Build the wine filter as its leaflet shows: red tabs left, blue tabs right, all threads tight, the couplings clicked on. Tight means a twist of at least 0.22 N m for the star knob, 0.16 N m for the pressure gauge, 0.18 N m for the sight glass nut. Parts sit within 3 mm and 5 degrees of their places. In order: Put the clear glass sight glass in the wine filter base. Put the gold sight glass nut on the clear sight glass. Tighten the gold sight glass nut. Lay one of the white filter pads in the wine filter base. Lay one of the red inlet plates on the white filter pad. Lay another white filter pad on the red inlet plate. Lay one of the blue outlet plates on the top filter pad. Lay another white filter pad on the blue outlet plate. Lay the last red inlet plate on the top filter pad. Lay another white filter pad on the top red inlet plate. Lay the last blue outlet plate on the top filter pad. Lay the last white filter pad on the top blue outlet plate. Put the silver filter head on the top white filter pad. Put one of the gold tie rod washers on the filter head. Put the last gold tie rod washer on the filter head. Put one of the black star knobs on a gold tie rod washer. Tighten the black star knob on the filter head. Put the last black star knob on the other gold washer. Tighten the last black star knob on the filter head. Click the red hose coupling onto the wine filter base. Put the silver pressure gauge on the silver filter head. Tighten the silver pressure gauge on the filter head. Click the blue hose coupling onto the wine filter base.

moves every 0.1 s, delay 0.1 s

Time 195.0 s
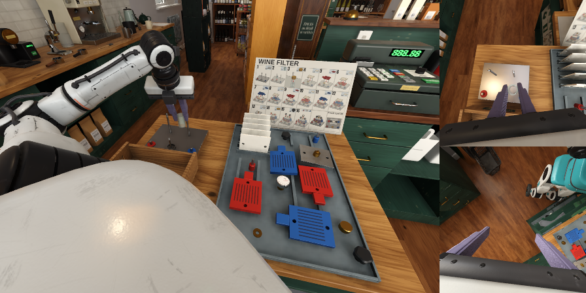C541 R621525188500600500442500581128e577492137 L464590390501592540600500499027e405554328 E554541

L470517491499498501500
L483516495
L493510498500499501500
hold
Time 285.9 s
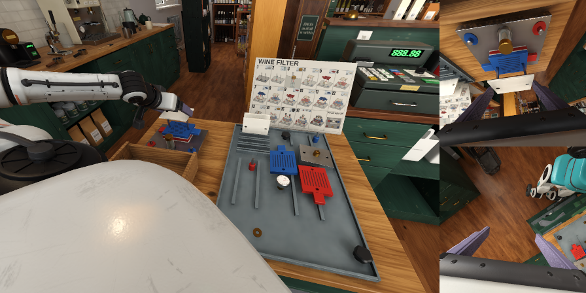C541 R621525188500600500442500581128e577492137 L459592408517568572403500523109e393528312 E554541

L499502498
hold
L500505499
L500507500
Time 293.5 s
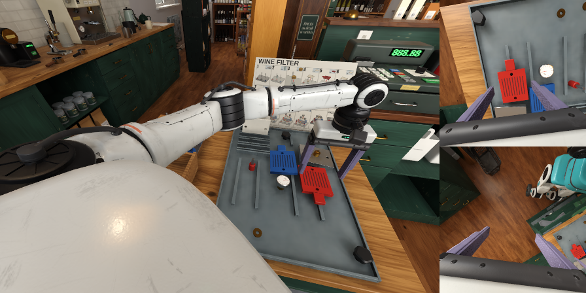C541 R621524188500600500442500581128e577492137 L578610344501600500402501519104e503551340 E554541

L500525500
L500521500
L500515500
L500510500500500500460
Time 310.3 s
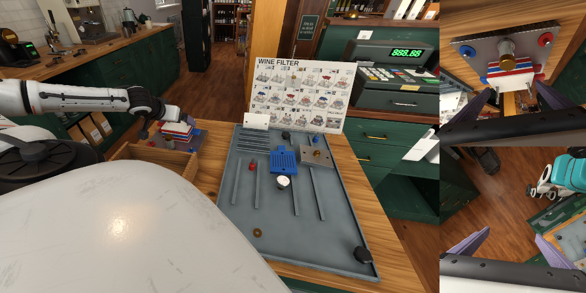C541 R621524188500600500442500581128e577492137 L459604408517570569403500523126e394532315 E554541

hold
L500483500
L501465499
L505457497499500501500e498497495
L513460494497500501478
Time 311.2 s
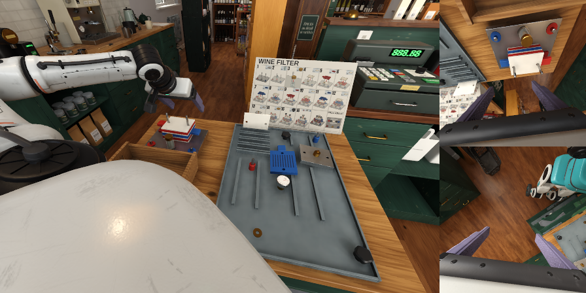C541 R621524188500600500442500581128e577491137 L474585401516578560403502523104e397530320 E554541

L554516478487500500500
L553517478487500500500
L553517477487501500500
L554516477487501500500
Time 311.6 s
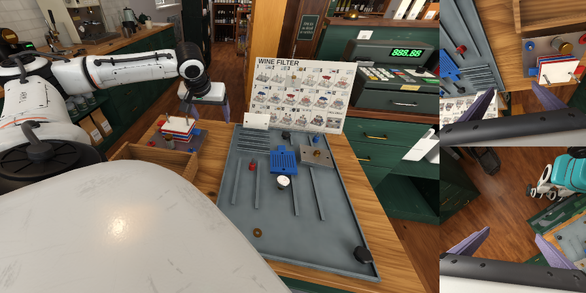C542 R621524188500600500442500581128e577491137 L497592391516589544403506523104e413535337 E554541

L554515477488500501500
L554516477488500501500
L554515477487500500500e550510518
L553515477487501500500
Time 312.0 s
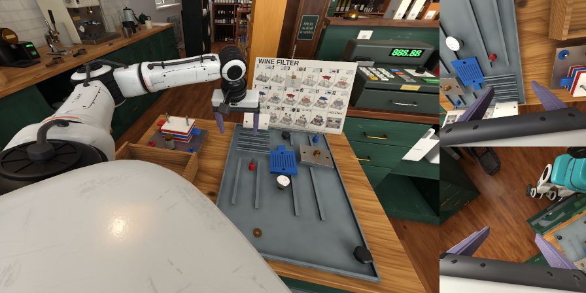C542 R621524188500600500442500581128e577491137 L521599381514596526403509522104e434543349 E554541

L553514477488501500500
L553515477488500500500
L549514479489500500500
L542512481490500500500
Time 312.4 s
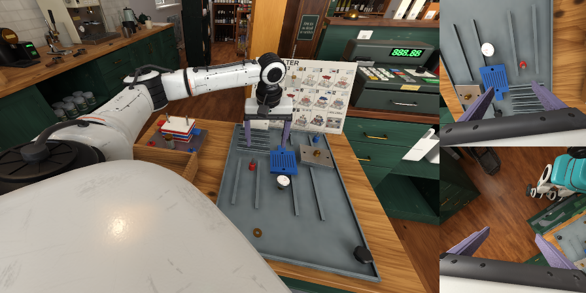C542 R621524188500600500442500581128e577491137 L544606371514599507403512520104e458547354 E554541

L533509485492500500500
L523506490495500499500
L512503495
hold
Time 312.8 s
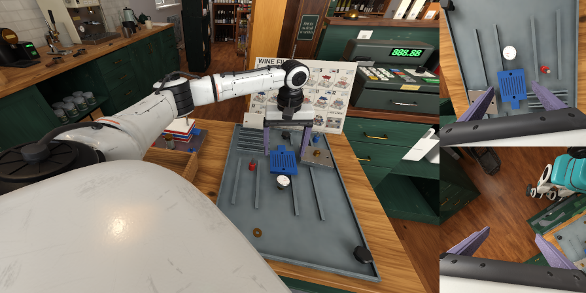C541 R621524188500600500442500581128e577491137 L556609365513599496403514519104e474550352 E554541

hold
hold
hold
L501512501500501500500
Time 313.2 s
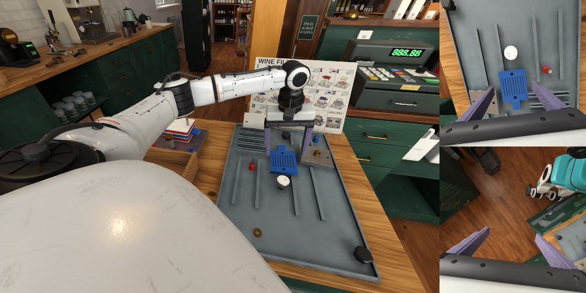C541 R621524188500600500442500581128e577491137 L557609365514599497403514519104e474550352 E554541

L503523501
L504527500
L503523499e502507498
L502517500500500500500e502503499
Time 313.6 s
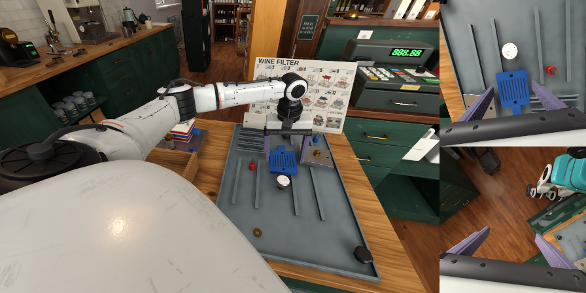C542 R621524188500600500442500581128e577491137 L558618365514599496403514520104e475553351 E554541

L502511500500500500460
L501505500500500500460
L500502500500500500460
hold
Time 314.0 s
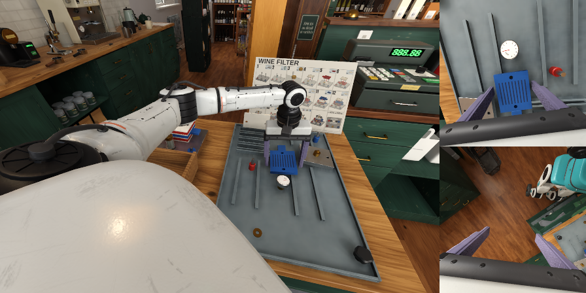C542 R621524188500600500442500581128e577491137 L558622365513599496403514520104e476554351 E554541

hold
L500500500500500500460
L500500500500500500490
L500500500500500500490
L500500500500500500490
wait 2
L499483500500501500500
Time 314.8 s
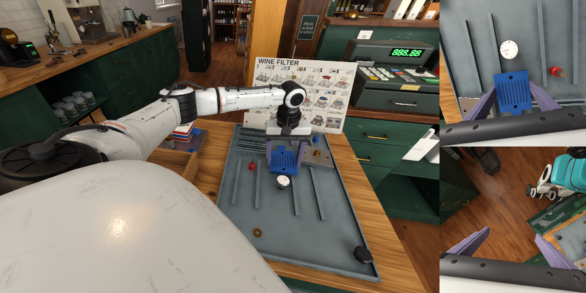C541 R621524188500600500442500581128e577491137 L558622365513599496403514520089e476555351 E554541

L495466502500503500500
L481461508501508500500
L467466513502514501500
L457471518503519501500
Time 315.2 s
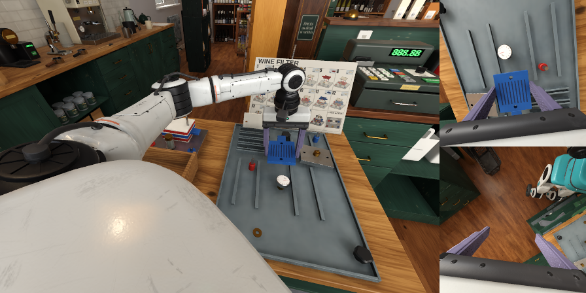C541 R621524188500600500442500581128e577491137 L553610368513599497405513528089e473550352 E554541

L452475519503521502500
L450477520502522502500
L449478521502523502500
L448481521503523502500e464487497
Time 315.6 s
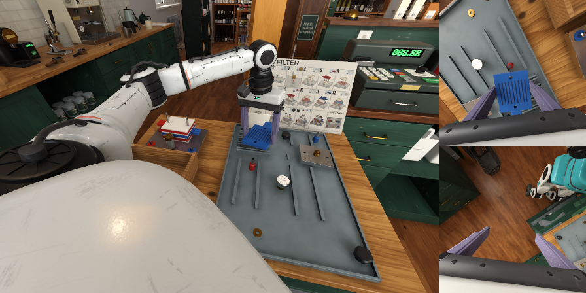C541 R621524188500600500442500581128e577491137 L532599376511599497419510558089e457545354 E554541

L448482521503523502500
L447484521502524502500
L447486522502524502500
L446489523503524502500
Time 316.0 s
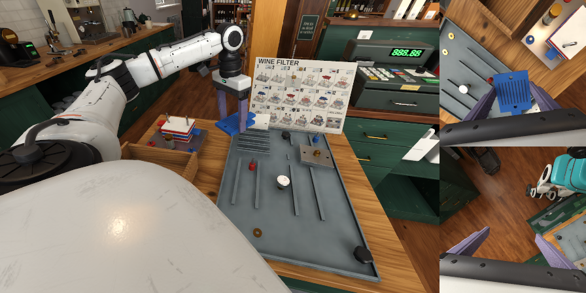C541 R621524188500600500442500581128e577491137 L509591385508600497444506583089e442541352 E554541

L446490522503525502500
L445493522502525503500
L445496522502525503500
L446497523502525502500
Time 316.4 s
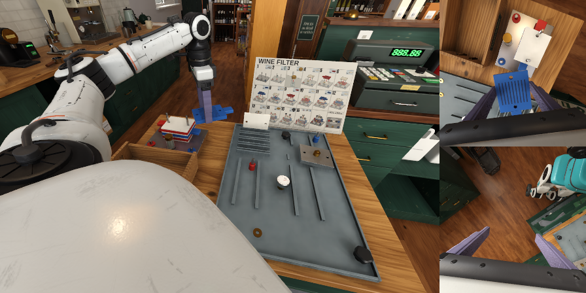C541 R621524188500600500442500581128e577491137 L485588395504600499478502598089e430539348 E554541

L446498522501524502500
L450500520501522503500
L457502518502520502500
L470506513501514502500
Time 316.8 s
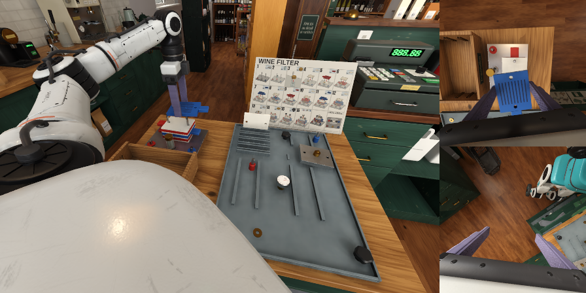C542 R621524188500600500442500581128e577491137 L463587404501600499513501599089e423538344 E554541

L481509507501508501500
L492507503501504501500
L498502501
hold
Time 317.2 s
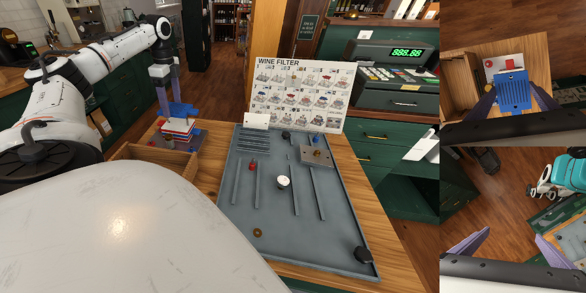C542 R621524188500600500442500581128e577491137 L456590407500600500524500597089e420537343 E554541

hold
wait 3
L500503499
L501506499500501499500
L501507499
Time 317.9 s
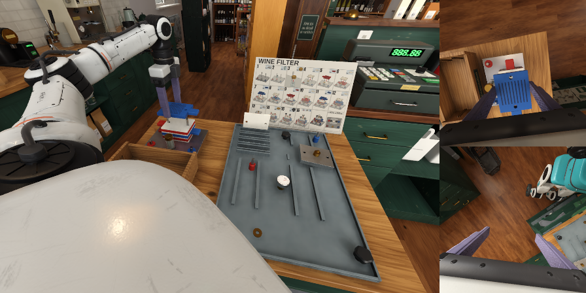C542 R621524188500600500442500581128e577491137 L456591407499600500524500597089e420537343 E554541

L500506500
L500505500
L500504500
L500503500
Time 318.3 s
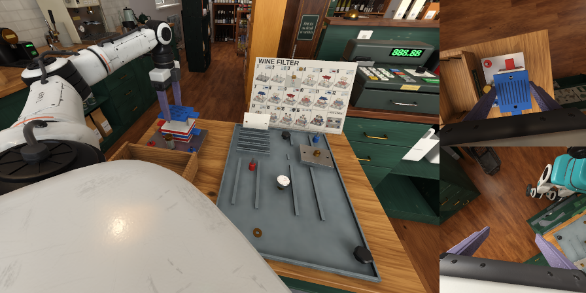C542 R621524188500600500442500581128e577491137 L456594407500600500524500597089e419537342 E554541

hold
hold
hold
L500513500
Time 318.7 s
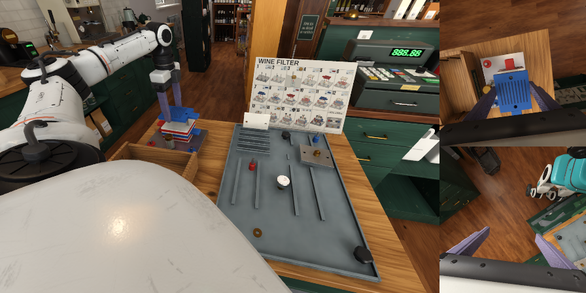C542 R621524188500600500442500581128e577491137 L456595407500600500524500597089e419538342 E554541

L500526500
L500525500
L500516500500500500510
L500507500500500500509
